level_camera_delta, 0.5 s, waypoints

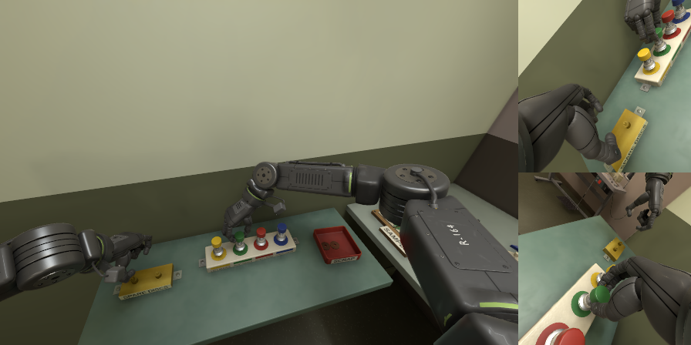R -56 477 379, 1 100 0, -92 1 -38, 22, tips 13 22 105, 20 57 105, 6 55 105, -8 33 51, -17 33 46. L -272 438 269, 0 100 0, -14 0 -99, 24, tips 13 -14 91, 14 -65 92, 5 -37 62, -8 -34 55, -18 -32 50. Base. Camera 1324, 0 56 83, 100 0 0

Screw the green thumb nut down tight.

R500501498501614501484t501515496i499493498m499493498r499501497l500501498 L500500500500500500501t500500500i500500500m500500500r500500500l500500499 B500500500
